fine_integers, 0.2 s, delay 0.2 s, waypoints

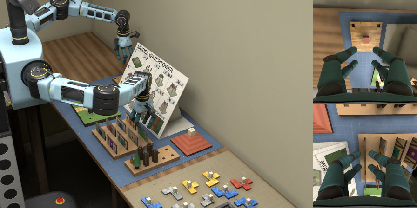R 471 -246 88, 0 0 -100, -99 -12 0, 16, tips 19 -16 131, 19 16 131, -19 16 131, -19 -16 131. L 580 253 143, 0 0 -100, 13 -99 0, 34, tips 19 25 131, 19 -25 131, -19 -25 131, -19 25 131. Base. Camera -178 -1845 1305, 34 77 -54, 91 -41 0
47138,-24562,8811,-23490,20855,-3,1583,1857,-1627,13085,1857,1575,13098,-1857,1591,13106,-1857,-1605,13106,57954,25330,14348,-31332,-2034,-59,3365,1857,2495,13108,1857,-2490,13073,-1857,-2490,13073,-1857,2499,13105,0,0,0

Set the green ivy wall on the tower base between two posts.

47140,-24472,7073,-23491,20856,-6,1636,1857,-1675,13101,1857,1612,13159,-1857,1628,13117,-1857,-1563,13057,57959,25395,14330,-31332,-2035,-60,3406,1857,2470,13127,1857,-2505,13069,-1857,-2505,13069,-1857,2519,13112,-7,-44,-2
